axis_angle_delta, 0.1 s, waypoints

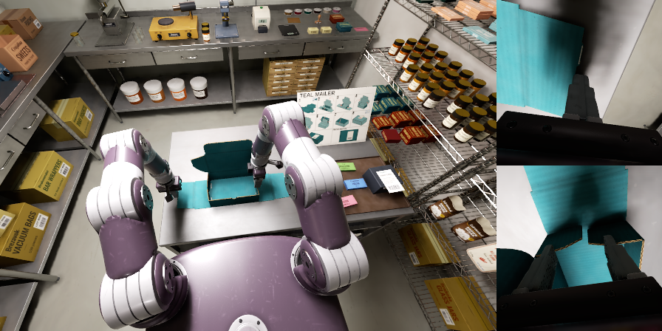R 477 -112 81, 3 5 -100, -100 2 -3, 67. L 472 273 33, 0 1 -100, 0 100 1, 0. Base. Head -8 56. Camera 12 -6 895, 55 -8 -83, -14 -99 0

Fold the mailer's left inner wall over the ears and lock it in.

right position: -0.4 0.0 -0.9; rotation: 0.46 -0.69 0.56 0.2; gripper: 6.8
left position: 0.1 -3.7 4.1; rotation: -0.65 0.37 -0.67 0.6; gripper: 0.0
base: 0.0 0.0 0.0
head: 0.6 -0.4
